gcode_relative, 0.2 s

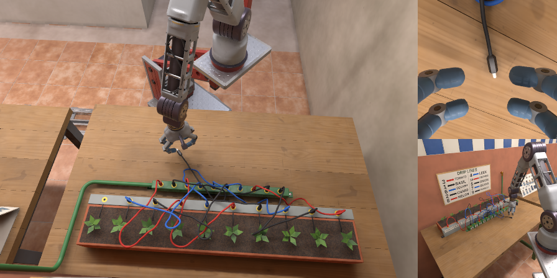R 414 -454 66, 0 0 -100, -37 -93 0, 41, tips 18 -28 130, 18 28 130, -18 28 131, -18 -28 131. Base. Camera 810 -717 939, -33 36 -87, 72 69 1

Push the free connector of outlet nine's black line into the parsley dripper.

G91 G1 X7.7 Y-5.9 Z-10.9 A-0.5 B-1.7 C3.5 S30.6
M100 (thumb) 0.0 6.0 0.0
M100 (index) 0.0 -6.0 0.1
M100 (middle) 0.0 -7.1 0.1
M100 (ring) 0.0 7.1 0.1
